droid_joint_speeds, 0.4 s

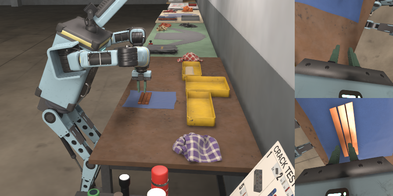R joints 125 18 -105 111 -86 76 2, 403 -28 63, -1 0 -100, 100 -1 -1, 26. L joints 116 57 -81 138 96 -96 -8, 345 217 131, 1 1 -100, -100 -1 -1, 27. Torso joints 417. Base. Camera 661 -1750 701, -12 92 -37, 99 12 -1

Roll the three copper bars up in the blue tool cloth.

[0.06, 0.31, -0.04, 0.55, -0.10, -0.02, 0.26, 0.77, -0.12, -0.61, -0.21, -0.06, -0.28, 0.13, 0.55, 0.76, -0.001, 0.000, 0.000, 0.000]
